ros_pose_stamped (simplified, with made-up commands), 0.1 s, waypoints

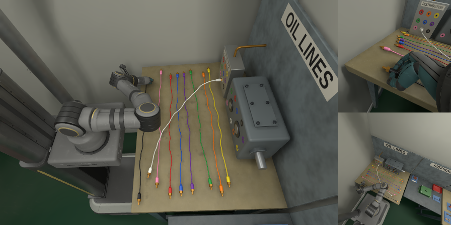R 262 374 -2, 1 55 -84, 100 -1 0, 2, tips 15 28 89, 16 48 91, 6 37 60. Base. Camera 430 -354 810, -5 54 -84, 100 -1 -7
pose: {position: {x: 0.2618, y: 0.3735, z: -0.0016}, orientation: {x: -0.681, y: -0.675, z: -0.204, w: 0.199}}
gripper: {position: 0.0019}
thumb: {thumb_x: 0.0153, thumb_y: 0.0279, thumb_z: 0.0894}
index: {index_x: 0.0158, index_y: 0.0480, index_z: 0.0905}
middle: {middle_x: 0.0056, middle_y: 0.0370, middle_z: 0.0595}
base: {forward: 0.0000, left: 0.0000, turn_left: 0.000}

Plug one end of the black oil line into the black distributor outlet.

pose: {position: {x: 0.2850, y: 0.3664, z: 0.0408}, orientation: {x: -0.735, y: -0.606, z: -0.213, w: 0.217}}
gripper: {position: 0.0000}
thumb: {thumb_x: 0.0149, thumb_y: 0.0311, thumb_z: 0.0885}
index: {index_x: 0.0163, index_y: 0.0440, index_z: 0.0899}
middle: {middle_x: 0.0055, middle_y: 0.0370, middle_z: 0.0555}
base: {forward: 0.0006, left: 0.0005, turn_left: -0.001}
